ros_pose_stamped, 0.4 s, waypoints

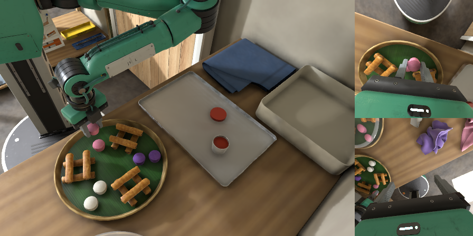R 567 -108 1051, 0 0 -100, 0 -100 0, 110. L 408 210 843, 0 1 -100, -47 89 1, 35. Base. Camera 889 240 1475, -54 28 -79, 38 92 6
right_pose: {position: {x: 0.5675, y: -0.1076, z: 1.0514}, orientation: {x: 1.000, y: 0.000, z: -0.001, w: 0.001}}
right_gripper: {position: 0.1100}
left_pose: {position: {x: 0.4085, y: 0.2099, z: 0.8428}, orientation: {x: -0.239, y: 0.971, z: 0.003, w: 0.000}}
left_gripper: {position: 0.0352}
base: {forward: 0.0000, left: 0.0000, turn_left: 0.000}

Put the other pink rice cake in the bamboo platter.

right_pose: {position: {x: 0.5679, y: -0.1073, z: 1.0518}, orientation: {x: 1.000, y: 0.000, z: -0.001, w: 0.000}}
left_pose: {position: {x: 0.4009, y: 0.1963, z: 0.8337}, orientation: {x: -0.200, y: 0.980, z: 0.002, w: -0.001}}
left_gripper: {position: 0.0350}
base: {forward: 0.0001, left: -0.0002, turn_left: -0.001}
